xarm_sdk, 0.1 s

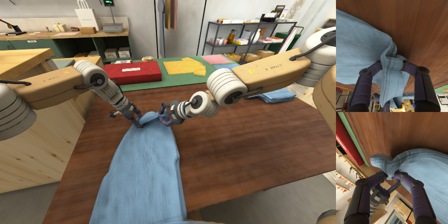R 472 -48 880, 55 49 -67, -77 0 -64, 3, tips 0 -13 144, 0 6 142. L 503 41 815, 0 -43 -90, 100 0 0, 4, tips 0 14 143, 0 -7 141. Base. Camera 117 -15 1248, 71 -13 -69, -18 -98 0
right.set_servo_cartesian([472.1, -47.8, 880.4, -136.5, 22.2, -70.0])
right.set_gripper_position(17)
right.move_thumb(0.0, -13.1, 143.9)
right.move_index(0.0, 6.0, 142.0)
left.set_servo_cartesian([502.9, 40.8, 814.7, 179.8, 25.3, 90.1])
left.set_gripper_position(25)
left.move_thumb(0.0, 13.6, 143.3)
left.move_index(0.0, -6.8, 141.4)
base.move(0.0, 0.0, 0.0)

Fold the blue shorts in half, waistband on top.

right.set_servo_cartesian([471.9, -48.4, 880.8, -136.4, 22.2, -70.0])
right.set_gripper_position(0)
right.move_thumb(0.0, 13.2, 128.8)
right.move_index(0.0, -26.6, 119.9)
left.set_servo_cartesian([500.1, 41.3, 812.5, 180.0, 25.2, 90.2])
left.set_gripper_position(120)
left.move_thumb(0.0, 18.9, 145.8)
left.move_index(0.0, -14.2, 146.1)
